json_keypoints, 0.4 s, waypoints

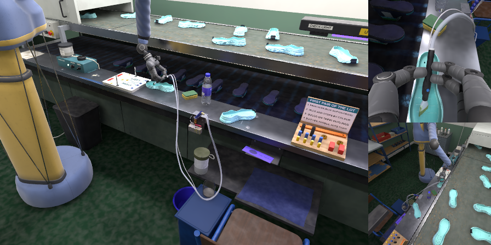R 277 -874 831, -25 -58 -77, -91 42 -3, 6, tips 0 -16 158, 15 12 159, -15 11 159. Base. Camera -1387 -1118 1562, 83 4 -55, 6 -100 1
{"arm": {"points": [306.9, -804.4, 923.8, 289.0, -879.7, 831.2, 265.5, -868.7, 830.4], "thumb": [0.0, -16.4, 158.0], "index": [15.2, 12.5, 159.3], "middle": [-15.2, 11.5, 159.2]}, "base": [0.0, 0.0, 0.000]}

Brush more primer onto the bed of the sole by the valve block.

{"arm": {"points": [307.5, -803.2, 927.4, 286.5, -877.7, 835.2, 268.4, -869.3, 834.7], "thumb": [0.0, 0.4, 146.9], "index": [15.2, -4.5, 147.6], "middle": [-15.2, 0.5, 155.2]}}
